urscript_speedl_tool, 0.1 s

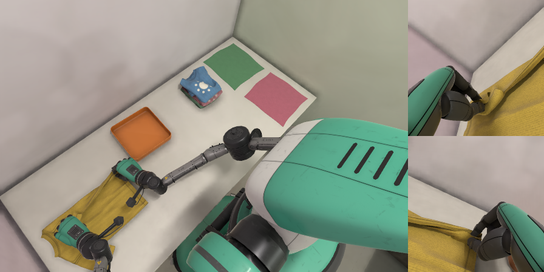R -263 965 315, -54 83 12, -62 -50 61, 0, tips 17 40 123, 17 55 125, 7 45 63, -10 43 56, -22 41 51. L -384 946 114, -48 87 12, 70 46 -55, 0, tips 15 -39 125, 16 -52 126, 7 -45 63, -10 -43 56, -22 -42 51. Base. Camera 992, 9 88 46, 100 -10 0

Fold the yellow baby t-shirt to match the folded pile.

speedl(in_tool([-0.007, -0.019, -0.008, 0.09, 0.00, 0.02]), a=5) # right
rq_move(255) # right
set_thumb([0.000, 0.000, 0.000]) # right
set_index([0.000, 0.000, 0.000]) # right
set_middle([0.000, 0.000, 0.000]) # right
set_ring([0.000, 0.000, 0.000]) # right
set_little([0.000, 0.000, 0.000]) # right
speedl(in_tool([-0.010, 0.014, -0.025, 0.26, 0.07, 0.01]), a=5) # left
rq_move(255) # left
set_thumb([0.000, 0.000, 0.000]) # left
set_index([0.000, 0.000, 0.000]) # left
set_middle([0.000, 0.000, 0.000]) # left
set_ring([0.000, 0.000, 0.000]) # left
set_little([0.000, 0.000, 0.000]) # left
set_base([0.000, 0.000, 0.00])
